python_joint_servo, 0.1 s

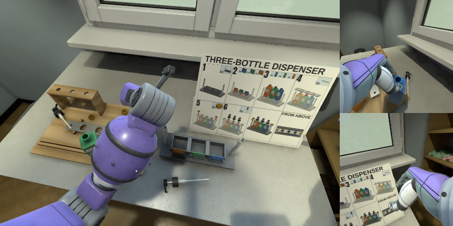R joints 27 21 52 122 44 -94 30, 408 -449 243, 45 45 -77, 71 -70 0, 31, tips 15 15 124, 15 78 125, 6 43 74, -10 40 66. L joints 37 5 -34 123 -35 -106 99, 490 102 185, 55 -20 -81, -35 -94 -1, 9, tips 15 -29 124, 15 -61 125, 7 -45 63, -10 -43 56. Torso joints 457. Base. Head 3 54. Camera 148 4 573, 58 3 -81, 5 -100 0
right.servo_j([0.463, 0.365, 0.912, 2.132, 0.774, -1.645, 0.524])
right.gripper.move(0.031)
right.move_thumb(0.015, 0.015, 0.124)
right.move_index(0.015, 0.078, 0.125)
right.move_middle(0.006, 0.043, 0.074)
right.move_ring(-0.010, 0.040, 0.066)
left.servo_j([0.650, 0.081, -0.594, 2.141, -0.605, -1.848, 1.729])
left.gripper.move(0.009)
left.move_thumb(0.015, -0.029, 0.124)
left.move_index(0.015, -0.061, 0.125)
left.move_middle(0.007, -0.045, 0.063)
left.move_ring(-0.010, -0.043, 0.056)
torso.move(0.457)
base.move(0.000, 0.000, 0.000)
head.move(0.051, 0.948)

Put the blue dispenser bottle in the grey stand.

right.gripper.move(0.030)
left.servo_j([0.638, 0.131, -0.612, 2.213, -0.496, -1.801, 1.657])
left.gripper.move(0.000)
left.move_thumb(0.016, -0.041, 0.120)
left.move_index(0.017, -0.050, 0.122)
left.move_ring(-0.010, -0.042, 0.056)
head.move(0.049, 0.946)
